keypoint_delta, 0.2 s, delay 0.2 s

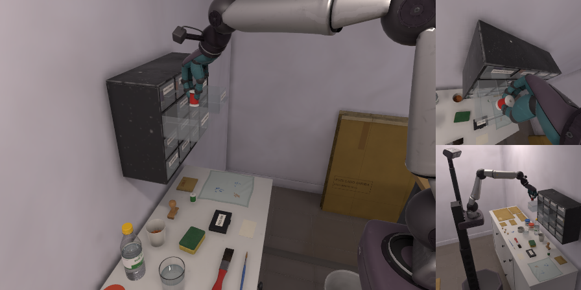R -61 241 726, 0 100 0, -59 0 81, 10, tips 15 35 123, 24 59 125, 5 60 124, -10 43 56, -22 41 51. Camera 818, 1 49 87, 100 -2 0

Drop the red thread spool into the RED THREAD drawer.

R487550503494500508506500493t500506498i499497499m500496498r500500500l500500500
